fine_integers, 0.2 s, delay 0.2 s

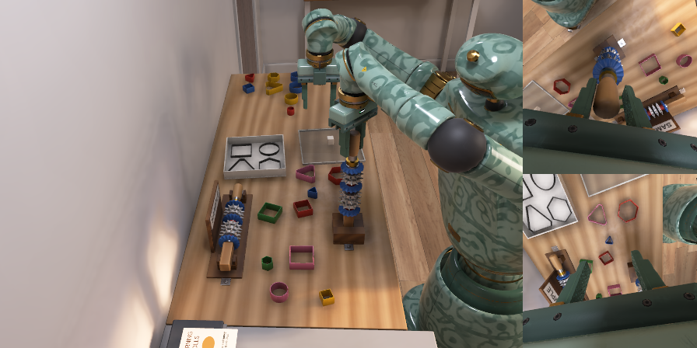R 458 -280 283, 0 0 -100, -96 29 0, 60. L 449 -57 285, -1 0 -100, 89 45 -1, 38. Base. Camera 818 816 937, -13 -78 -61, -97 22 -6
45750,-28001,28343,-18742,25152,-4,6029,44901,-5680,28518,-16378,-26666,40,3785,0,0,0

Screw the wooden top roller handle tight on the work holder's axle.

45748,-27985,28347,-18742,25152,-6,6029,44867,-5658,28496,-3629,-31120,-75,3785,4,-2,2
